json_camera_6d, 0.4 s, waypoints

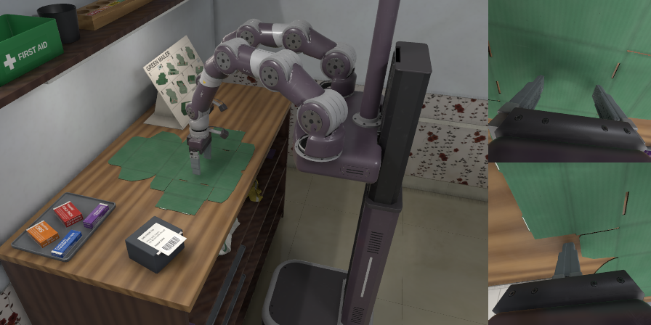R -172 -143 1742, -10 79 60, -31 55 -78, 0. L -154 3 1524, 0 82 58, -31 55 -78, 94. Base. Camera 908, -1 -82 -57
{"right": {"position": [-0.172, -0.143, 1.742], "rotation": [0.945, 0.267, -0.189, -0.310, 0.547, -0.778], "gripper": 0.000}, "left": {"position": [-0.154, 0.003, 1.524], "rotation": [0.952, 0.173, -0.252, -0.306, 0.549, -0.778], "gripper": 0.094}, "base": [0.000, 0.000, 0.000]}

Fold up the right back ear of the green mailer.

{"right": {"position": [-0.176, -0.132, 1.747], "rotation": [0.953, 0.170, -0.249, -0.302, 0.549, -0.779], "gripper": 0.000}, "left": {"position": [-0.154, 0.015, 1.538], "rotation": [0.952, 0.176, -0.251, -0.306, 0.547, -0.779], "gripper": 0.094}, "base": [0.000, -0.001, 0.000]}
